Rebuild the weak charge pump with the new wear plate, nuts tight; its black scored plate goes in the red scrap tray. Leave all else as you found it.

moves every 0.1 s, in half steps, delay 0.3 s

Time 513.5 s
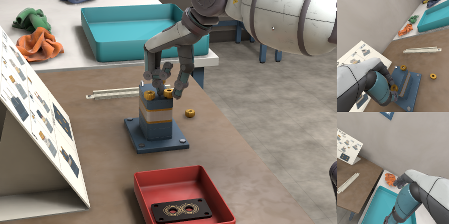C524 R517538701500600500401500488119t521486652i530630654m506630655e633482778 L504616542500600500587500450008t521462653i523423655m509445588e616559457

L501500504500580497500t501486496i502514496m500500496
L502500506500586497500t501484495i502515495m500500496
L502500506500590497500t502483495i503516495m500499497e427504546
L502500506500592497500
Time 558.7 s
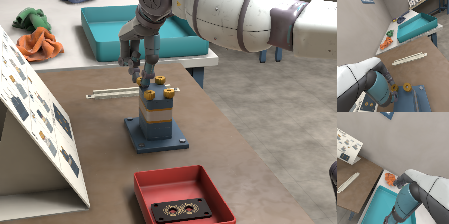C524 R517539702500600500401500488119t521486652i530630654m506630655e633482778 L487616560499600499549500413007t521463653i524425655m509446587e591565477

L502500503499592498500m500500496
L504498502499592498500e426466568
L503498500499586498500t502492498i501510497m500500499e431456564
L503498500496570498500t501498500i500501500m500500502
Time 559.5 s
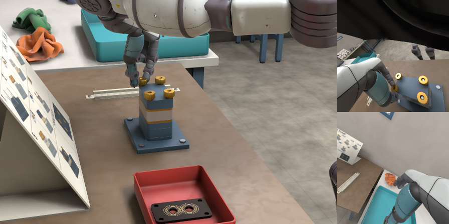C524 R517539702500600500401500488119t521486652i530630654m506630655e633481778 L488616561499600501440500420009t520464653i524424655m509446581e569558498

Lt500504500i500497500
Li500497500
Lt500502500
L500500500500490500500t500499500i499497500m500501504
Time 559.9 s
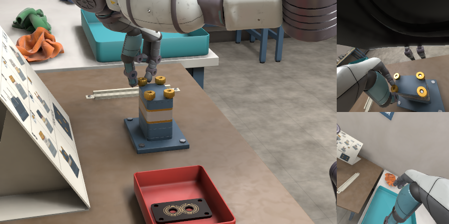C524 R517538702500600500401500488119t521486652i530630654m506630655e634482778 L488616561499600500431500428012t520466653i523422655m509446583e567557501

L500500500500470500500t501498500m500502505
L499500498500450500500m500502505e531512458
L499500498500436500500i500499500m500500503
L499500496503428500500t501500500m500500503
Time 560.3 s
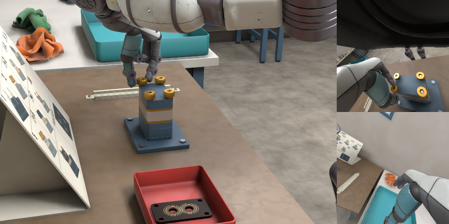C524 R517539702500600500401500488119t521486652i530630654m506630655e634482778 L488616561499600500433500426016t520469653i523419655m509446584e567557500

L499500496503426500500
L500500497501426502500m499499502e559512439
L499500498502426503500m499499502
L499500498502426503500
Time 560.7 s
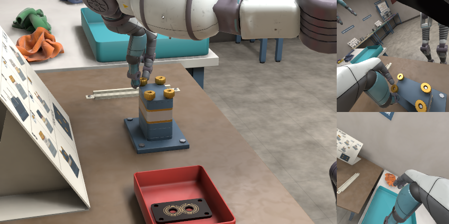C524 R517538702500600500401500488119t521486652i530630654m506630655e634482778 L488616561500600499468499405014t521467653i523417655m509447589e575560491

L499500498502426503500m500499502
L500500500502426503500e547498456
L502500499502426503500
L502500499501426502500t500498500i500503500
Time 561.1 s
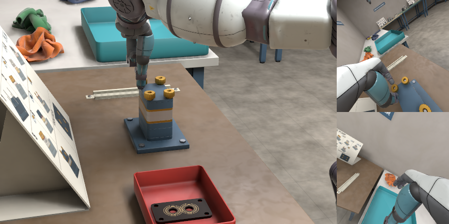C524 R517539702500600499401500488119t521486652i530630654m506630655e634482778 L487616560501600499520499402015t521467653i523417655m508447592e586562480

L502500499501426502500t500495500i500505500
L502500499500428503500
L502500499500434503500t500499500i501505500
L500500500500448503500t501502500i501505500
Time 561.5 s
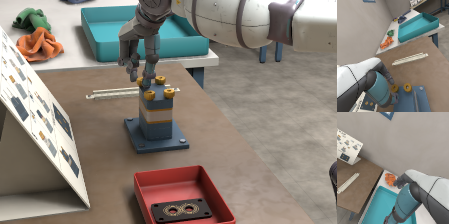C524 R517538702500600500401500488119t521486652i530630654m506630655e634482778 L487616559501600499572499430014t521466653i523418655m508446593e595563472

L498500501500472503500t501502500i501505500
L500502503498498501500t501498500i500501500
L501502502500522500500t501490498i501506498m500500498
L501502502500544500500t501488497i501508497m500501496e495470486
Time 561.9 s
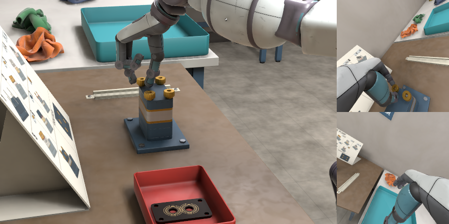C524 R517538702500600500401500488119t521486652i530630654m506630655e634482778 L487616559501600500593499463010t521465653i524423655m508446593e597566472

L500500503500562500500
L500500503500572500500t501489498i501510497m500500496
L498500504502576499500t501489497i502512496m500500496
L500500503502576499500t501487497i502514496m500500496
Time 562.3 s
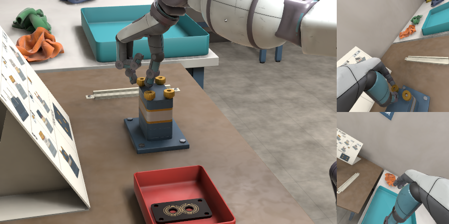C524 R517538702500600500401500488119t521486652i530630654m506630655e634482778 L487616559500600499585499447008t521464653i524424655m508446590e596562471

L500500503502580499500t501485496i502515495m500500496
L501500504500586497500i502516495m500500496e447494546
L502500503500590497500i503516495m500500496
L502500503499592498500m500500497
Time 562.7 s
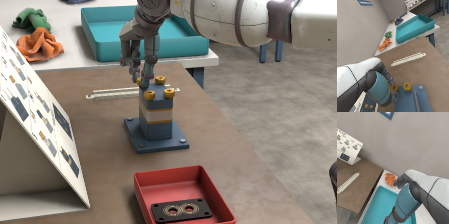C524 R517539702500600500401500488119t521486652i530630654m506630655e634482778 L487616560499600499546500411007t521463653i524424655m509446585e590560475

L502500503499592498500m500499497
L504500502498592497500e428478576
L504500502498584497500t502493499i501508498m500499500
L503498500496568498500t501500500i499500500m500501502
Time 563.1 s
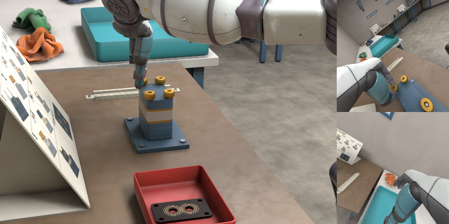C524 R517539702500600500401500488119t521486652i530630654m506630655e633482778 L487616561498600501484500401007t520463653i524424655m509446581e577559487

L503500500496544498500i500499500
L502500499496520498500t500500499i500499500m500501501
L502500499497506500500t500500499i500499500
Lt500501500
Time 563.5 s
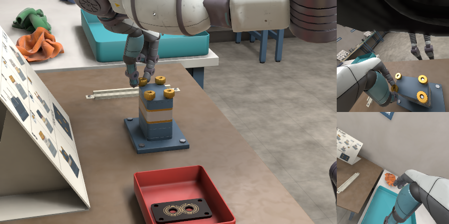C524 R517539702500600500401500488119t521486652i530630654m506630655e633482778 L488616561499600502435501424009t520464653i524423655m509446581e567555499

Lt500503500i499496499
Lt500503500
Li500496500m500500502
L498500501500488500500t501500500m500500506
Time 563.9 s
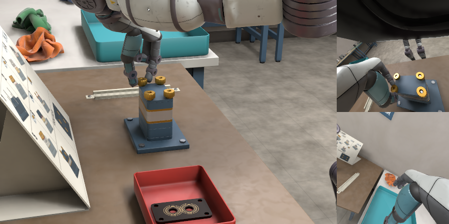C524 R517538702500600500401500488119t521486652i530630654m506630655e634482778 L488616561499600501431500428011t519465653i524422655m509446581e567555500

L497500500500466500500i500499500m500500508
L499502498500446500500t502499501m500499507e534510453
L500500497500434500500
L499498496501428502500m500500503
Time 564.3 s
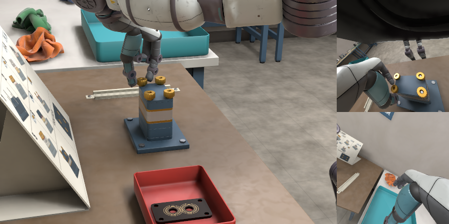C524 R517539702500600500401500488119t521486652i530630654m506630655e634482778 L488616561500600500436500424015t520468653i523417655m509447585e568556498

L498498497501426502500m500500503
L499500498503426500500e559510439
L499500498502426503500
L499500496502426503500
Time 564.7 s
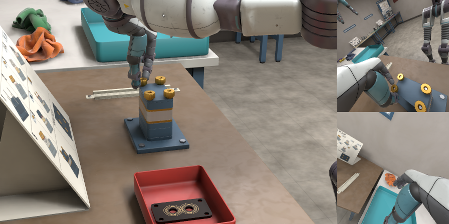C524 R517538702500600500401500488119t521486652i530630654m506630655e634482778 L488616560500600499477499403015t521467654i523417654m509446591e578559486

L500498497502426503500
L500498497502426503500
L502500499502426503500e540492464
L499498498502426503500t500496500i500502501
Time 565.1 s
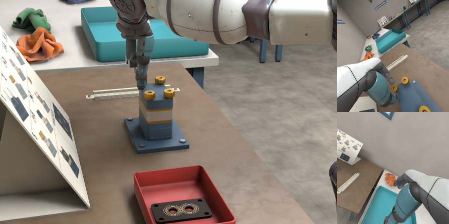C524 R517539702500600499401500488119t521486652i530630654m506630655e634482778 L487616560501600499529499404015t521467654i523417654m509446593e588559476

L499498498501426502500t500494500i500503501
L502502499501430502500t500494500i500504500
L503500500500436503500t500500499i500507500
L501500502500452503500i501506500
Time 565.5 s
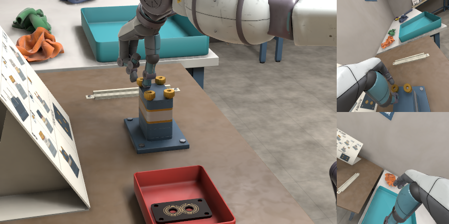C524 R517538702500600500401500488119t521486652i530630654m506630655e634482778 L487616560501600499569499427014t521466654i523417655m509446593e593558471

L500500503498474501500i501506500
L498500501498502501500t502495500i501504499
L498500501498526501500t502488498i501509497m500500497
L500500503500548500500t503482496i502513495m500501496e493466488
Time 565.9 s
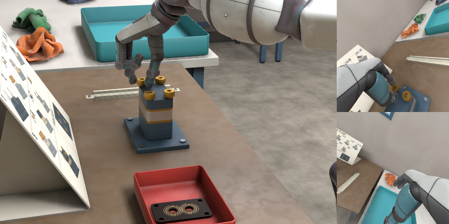C524 R517538702500600500401500488119t521486652i530630654m506630655e634482778 L487616559501600500594500466010t520465653i524424656m509446593e596562471

L500500503500562500500i502514495m500501496
L500500503500570500500t502482495i502516495m500500496
L499500506502574499500t502483495i503516495m500500496
L501500504502574499500m500500496
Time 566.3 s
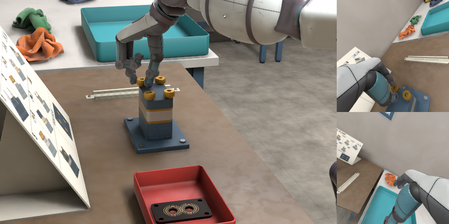C524 R517538701500600500401500488119t521486652i530630654m506630655e634482778 L487616559500600499584499445007t521463653i524425655m509446590e594557470

L501500504502576499500m500500496
L502500503500582497500
L502500503499588498500m500500496e439498555
L504500505499590498500
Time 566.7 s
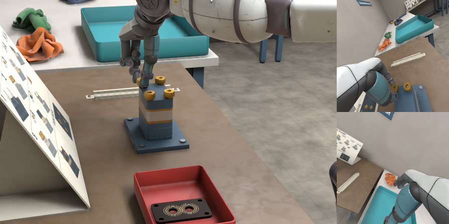C524 R517538702500600500401500488119t521486652i530630654m506630655e633482778 L487616560499600499551500414007t520463653i524425655m509446586e591556472

L504500505499590498500
L504498502498592497500t503484496m500499498e427482579
L504498502496586498500t502491498i501509497m500499499
L504498502496570498500t500499500i500501500m500500501
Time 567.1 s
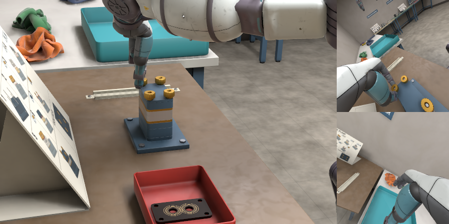C524 R517539702500600500401500488119t521486652i530630654m506630655e633482778 L487616560499600500493500400006t520462653i524424655m509446581e580556482

L504500499496546498500t499500500i500499500
L503500498496522498500t500500499
Lt500500499i500499500
Li500499500
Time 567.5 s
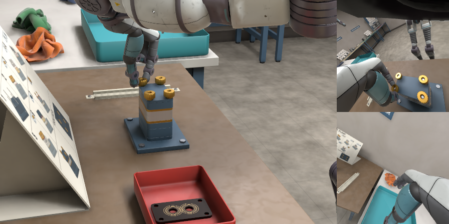C524 R517539702500600500401500488119t521486652i530630654m506630655e633482778 L488616561499600502435501424009t520464653i524424655m509446580e567553498

Lt501503500i500496500
Lt501505500i499493499m500499504
Li499495499m500501507
Lt501501501i499498500m500500508
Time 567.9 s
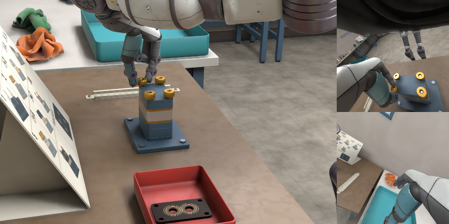C524 R517538702500600500401500488119t521486652i530630654m506630655e634482778 L488616561500600500431500427011t520465653i524422655m509446581e566553499

L500500500500490500500t501498500m500500507
L497500500500466500500m500499504e521504471
L498500497500438500500m500500503
L498500497501412502500t500499500m500500502
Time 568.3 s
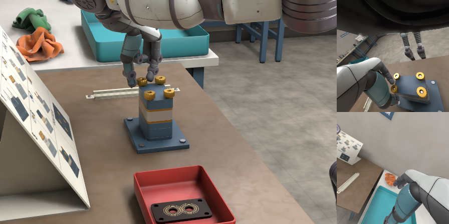C524 R517538702500600500401500488119t521486652i530630654m506630655e634482778 L488616561500600500431500427018t521470653i523416655m509447588e566553499

L499500496501400502500e575514414
L498498494501398502500
L499496496502402503500
L502500499502410503500
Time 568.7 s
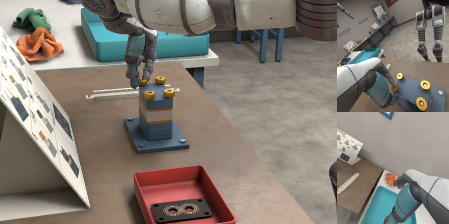C524 R517539702500600499401500488119t521486652i530630654m506630655e634482778 L487617561500600499474499404015t521467653i523416655m509446593e577556486

L500500497504418505500e552490447
L499500498502424503500t500498500i500504500e546502462
L502500499502424503500t500496500i500506500e547540482
L503502500502424503500i501506500e545578503
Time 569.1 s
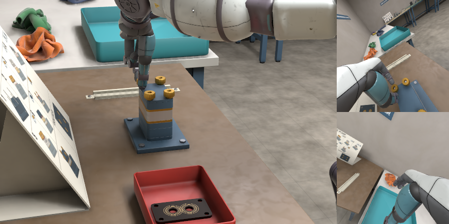C524 R517538702500600499401500488119t521486652i530630654m506630655e634482778 L487616560501600498539498408015t521467653i523417655m509446593e589555473

L502500496500426503500t501501500i501506500e537576512
L500500497500430503500t501502500i501506500
L499498498500448503500t501499500i500502499
Lt501491498i501507497m500500498
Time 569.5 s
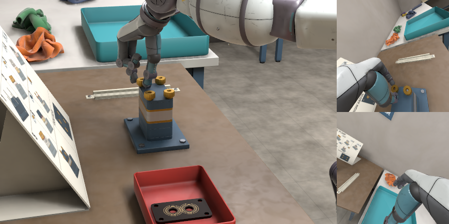C524 R517539702500600500401500488119t521486652i530630654m506630655e634482778 L487616560501600500577499436011t520465653i523422655m509446593e595562472

L500500500498506501500t501485497i502512496m500501496
L500500500498528501500t502483496i503516495
L498498501498550501500m500500496
L500500503500568500500t502484496m500500496
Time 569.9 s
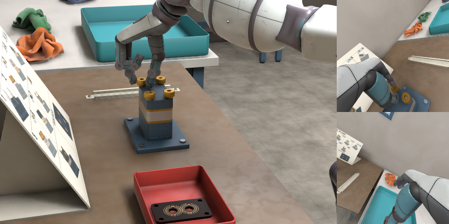C524 R517539702500600500401500488119t521486652i530630654m506630655e634482778 L487616559501600501594500466009t521465653i524425654m509446592e598569474

L500500503500578500500m500500496
L500500503502580499500m500500496
L500500503500582497500
L501500504500586497500m500500496
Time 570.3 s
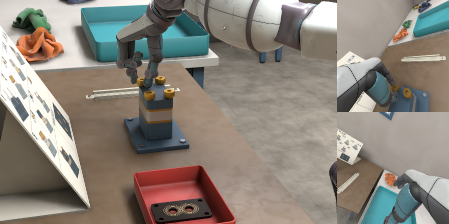C524 R517538702500600500401500488119t521486652i530630654m506630655e634482778 L487616560500600499574500433007t521464653i524425655m509447586e595565473

L502500503500590497500
L502500503500592497500
L504500502499592498500t500485496m500499498
L504500502499592498500e427472569
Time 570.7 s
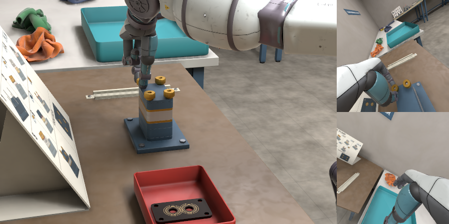C524 R517538702500600500401500488119t521486652i530630654m506630655e633482778 L487616560499600500524500403007t522463653i524425655m509446582e586564481

L504500502498590497500t500489497i502512496e427458566
L504500502496576498500t500496499i501504499m500500501
L503500500496558498500t499500500i501500500m500501501
L503498500497532500500t499500500i501500500
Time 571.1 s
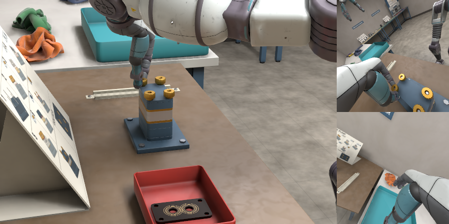C524 R517539702500600500401500488119t521486652i530630654m506630655e633482778 L487616561499600501468501405007t523463653i524424655m509446580e576562491

L500498500t499500500i500500499
Lt499500500i499500500
L500500500499500498500t499503500i499498500
Lt499505500i499496500
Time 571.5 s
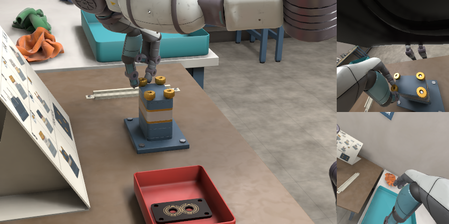C524 R517539702500600500401500488119t521486652i530630654m506630655e633482778 L488616561499600501431500427010t523465653i524422655m509446580e567557500

Lt500504499
Lt500501500i500496500m500500505
L500500500500496500500t500498500i500498500m500500508
L499500498500476500500t499498500m500500508
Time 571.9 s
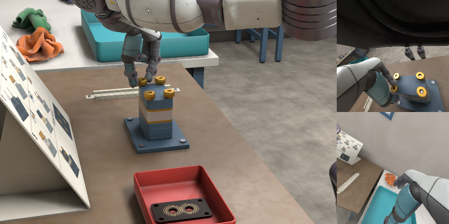C524 R517538702500600500401500488119t521486652i530630654m506630655e634482778 L488616561500600500431500427014t522468653i523420655m509446580e566557500

L499500498500454500500m499499507e529508462
L499500498501438502500m500500503
L499498498501430502500m500499503
L499502498501428502500
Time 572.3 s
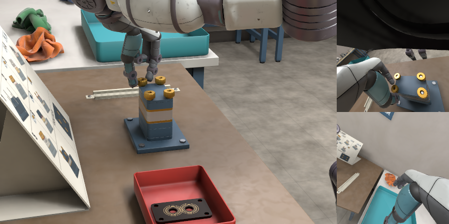C524 R517539702500600500401500488119t521486652i530630654m506630655e634482778 L488616561500600499440500420016t522468653i523417655m509447589e569558497

L499500498501426502500e557512440
L499498498502426503500
L499498498502426503500
L500500497502426503500
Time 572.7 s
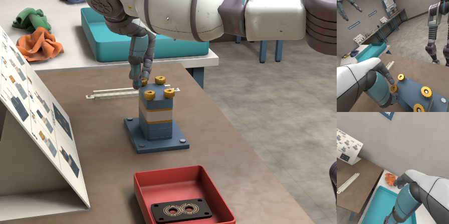C524 R517539702500600500401500488119t521486652i530630654m506630655e634482778 L488616561500600499478499403016t522468653i523417655m509446592e577560489

L499498498502426503500e549498452
L500498497502426503500
L500500497502426503500t500499500i500503500
L499498498502426503500t500496500i500506500
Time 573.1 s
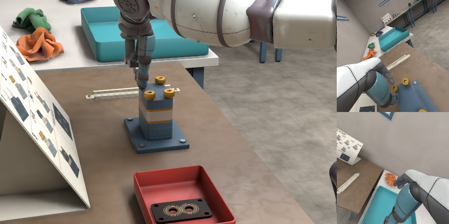C524 R517538702500600499401500488119t521486652i530630654m506630655e634482778 L487616560501600498536498407016t521468653i523417655m509446593e589561476

L500498500501428502500i500506500
L500498500500432503500t500496500i501506500
L500498500500442503500t500501500i501506500
L501498502500464503500t501498499i501503499
